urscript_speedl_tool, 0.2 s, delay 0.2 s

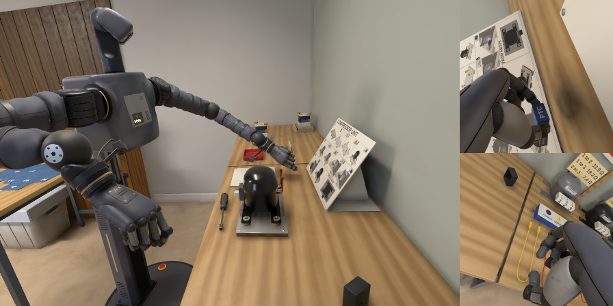R -183 306 390, 0 100 0, 96 0 -27, 10, tips 17 29 106, 17 65 108, 6 43 75, -10 40 66, -22 39 60. L 272 489 1142, 75 65 17, -22 0 98, 14, tips 15 -27 124, 15 -66 125, 7 -45 63, -10 -42 56, -22 -42 51. Base. Camera 538, -3 32 95, 100 8 0

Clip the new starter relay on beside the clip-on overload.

speedl(in_tool([0.000, 0.000, 0.000, 0.00, 0.00, 0.00]), a=5) # right
rq_move(228) # right
set_thumb([0.000, 0.000, 0.000]) # right
set_index([0.000, 0.000, 0.000]) # right
set_middle([0.000, 0.000, 0.000]) # right
set_ring([0.000, 0.000, 0.000]) # right
set_little([0.000, 0.000, 0.000]) # right
speedl(in_tool([0.097, -0.055, -0.193, 0.05, -0.04, 0.06]), a=5) # left
rq_move(255) # left
set_thumb([0.000, 0.000, 0.000]) # left
set_index([0.000, 0.000, 0.000]) # left
set_middle([0.000, 0.000, 0.000]) # left
set_ring([0.000, 0.000, 0.000]) # left
set_little([0.000, 0.000, 0.000]) # left
set_base([0.000, 0.000, 0.00])
